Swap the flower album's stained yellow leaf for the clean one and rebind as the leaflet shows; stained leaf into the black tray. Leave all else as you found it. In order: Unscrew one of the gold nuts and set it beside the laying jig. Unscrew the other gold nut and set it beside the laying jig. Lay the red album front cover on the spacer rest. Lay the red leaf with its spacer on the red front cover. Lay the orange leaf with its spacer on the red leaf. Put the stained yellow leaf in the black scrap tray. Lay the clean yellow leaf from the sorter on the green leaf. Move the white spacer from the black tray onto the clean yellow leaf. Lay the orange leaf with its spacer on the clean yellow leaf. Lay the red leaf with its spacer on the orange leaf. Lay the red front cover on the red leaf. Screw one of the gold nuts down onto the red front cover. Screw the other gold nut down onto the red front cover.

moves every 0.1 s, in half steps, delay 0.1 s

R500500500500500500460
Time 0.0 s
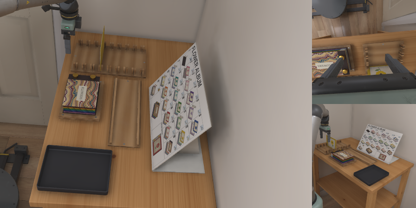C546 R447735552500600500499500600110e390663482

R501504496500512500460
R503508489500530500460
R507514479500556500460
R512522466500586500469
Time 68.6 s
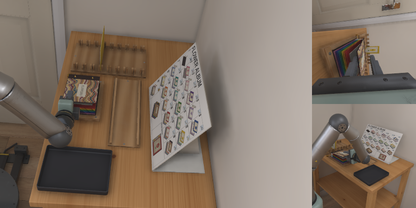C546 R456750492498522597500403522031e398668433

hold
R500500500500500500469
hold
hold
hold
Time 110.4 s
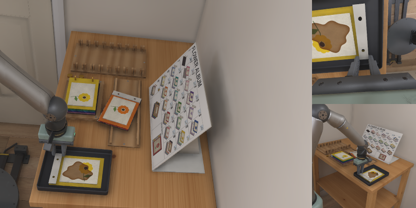C546 R454766441500600500400500501023e379656452

R522460582500546500500
R529476606500558500500
R531488618501564501500
R533494622501566501500
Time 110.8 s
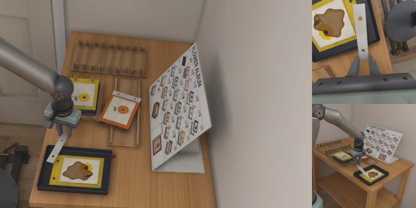C546 R458759456500600500405500530023e379656456

R533494622500568500500
R533494622501568499500
R531494623501568499500
R533492622500568500500
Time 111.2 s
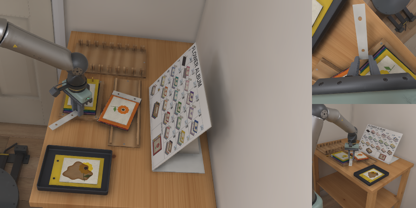C546 R466757487500600500436500577023e389659465

R533492622500568500500
R531494615501566499500
R527494605501558499500
R521496575500542500500
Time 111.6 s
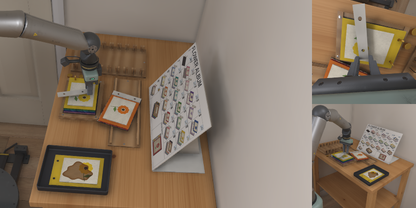C546 R472755510500600499475501597023e396664473

R512498544500526500500
R505498520503512500500
hold
hold
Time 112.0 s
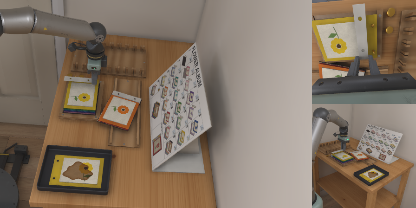C546 R475755522500600500497500600023e400667479

hold
R510500518
R518502536
R515508535
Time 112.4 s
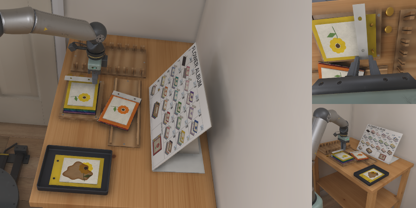C546 R476754523500600501497499600023e401668480

R510510524
R506512511
R503512503
R500512500
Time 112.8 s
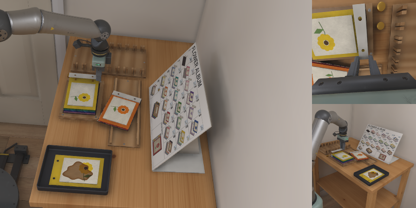C546 R478757529500600500497500600023e405671483

R500512500
R500508500
hold
hold
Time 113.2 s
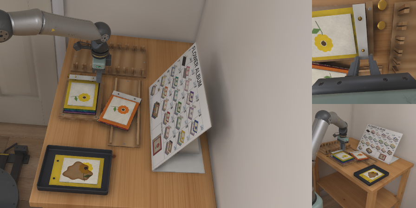C546 R478759529500600500497500600023e405672484

hold
R500504500
R500510500
R500514500
R500512500
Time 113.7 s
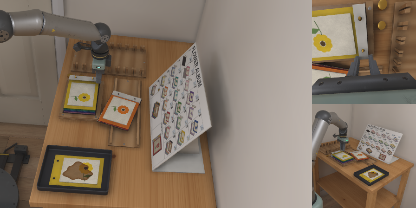C546 R478760529500600500497500600023e406672484

hold
hold
R500500500
hold
R500500500500500500510
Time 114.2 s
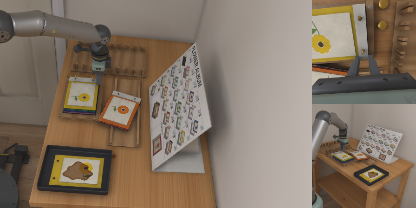C546 R478762529500600500497500600023e406672484

R500500500500500500508
R500496500
R500480500
R500464500
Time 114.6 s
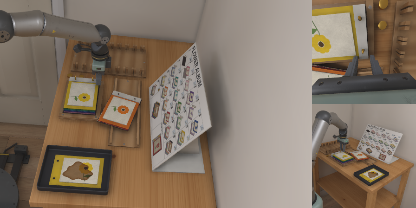C546 R478761529500600500497500600031e406672484

R500456500
R500460500
R500476500
R500492500
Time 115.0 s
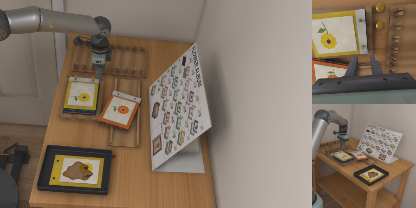C546 R478752529500600500497500600031e404670483

hold
hold
R509500492500516500540
R519500482500538500540
R529500469500560500540
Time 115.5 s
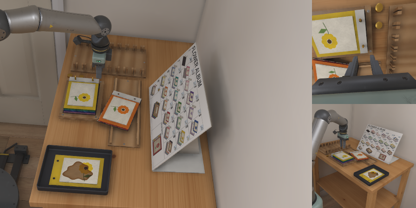C546 R479752528500600500502500600039e404670483

R536500462499576501536
R541502457499584501500
R541502457500586500500
R541500454500586500500
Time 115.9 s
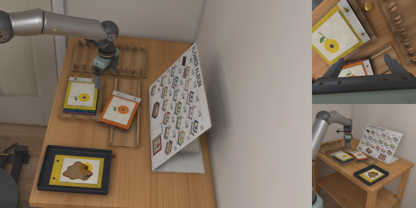C546 R487752520499600500553501585105e407673484

R541500457500586500500
R541500457500586500500
R541500457499586501500
R541500457499586501500
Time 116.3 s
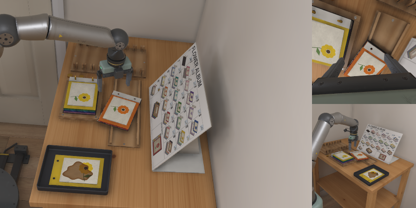C546 R496752510499600500594501534105e411676484

R537504461499580499500
R527516471499556499500
R516526485500532500500e517514494
R509520494
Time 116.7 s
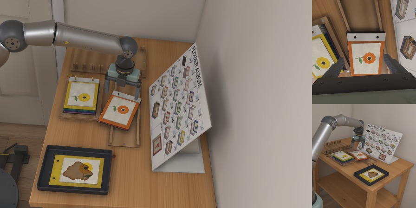C546 R504754502499600500597501476105e417682485

R501504499500502500500
hold
R500500500
hold
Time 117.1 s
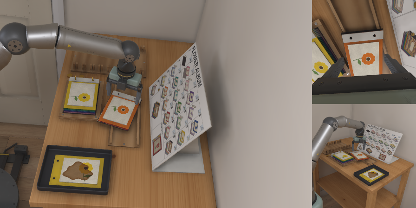C546 R505756501499600500596501473105e418682484

hold
R500526500
R500550500500498500500
R500550500
R500532500500498500500
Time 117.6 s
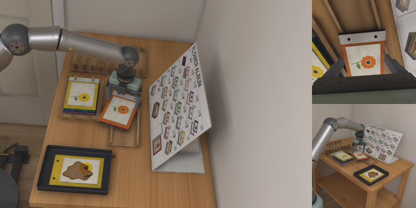C546 R505764501499600500596501474105e419684485

R499516501
hold
R500500500
hold
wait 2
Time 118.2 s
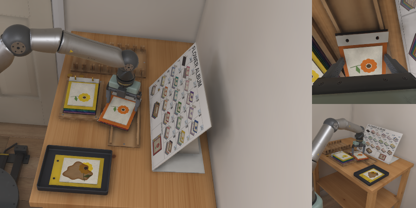C546 R505766501499600500597501474105e419684485

R500500500500500500481
hold
hold
hold
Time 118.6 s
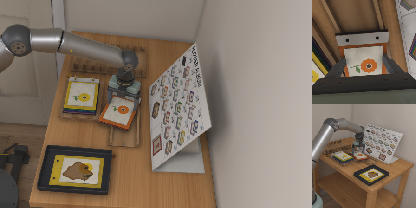C546 R505766501499600500597501474095e419684485

R500488500
R500466500
R490454501500498500500
R472456505500494500500
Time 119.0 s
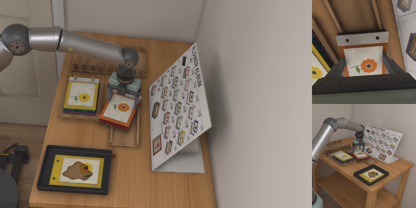C546 R504760501499600500597501475095e418682485

R446468511500490500500
R421482516500484500500
R405494518499480499500
R401496519499480499500
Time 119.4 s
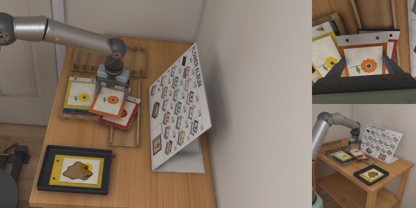C546 R491755504499600500599501484095e409674484

R404496519500480500500
R409496516500482500500
R424496513500484500500
R443496511499488501500
